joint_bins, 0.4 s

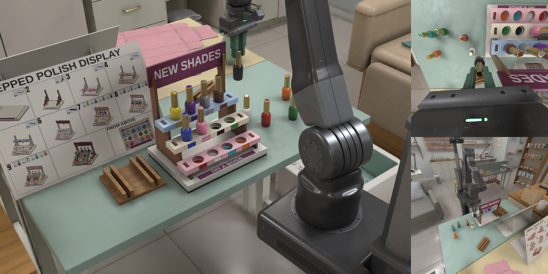R joints 14 34 76 0 70 -13, 548 -192 259, 0 0 -100, 3 100 0, 17. Torso joints 539. Base. Camera -408 765 921, 62 -53 -58, -67 -74 -3

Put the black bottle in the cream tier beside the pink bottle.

115 99 178 128 106 149 30 128 128 128 128
